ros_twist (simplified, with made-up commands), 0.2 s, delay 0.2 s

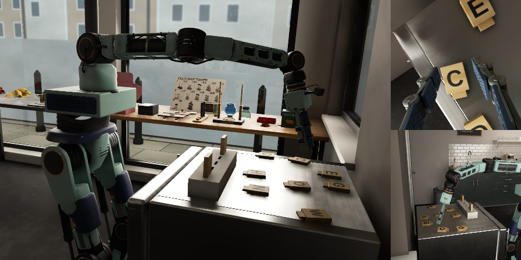R 767 111 928, 28 -8 -96, -31 -95 -1, 54. Base. Camera 700 -1046 1205, -27 94 -22, 96 28 4

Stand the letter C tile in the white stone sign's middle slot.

twist: {linear: {x: 0.017, y: 0.009, z: -0.031}, angular: {x: 0.03, y: 0.02, z: 0.03}}
gripper: {position: 0.054}
cmd_vel: {linear: {x: 0.000, y: 0.000}, angular: {z: 0.00}}
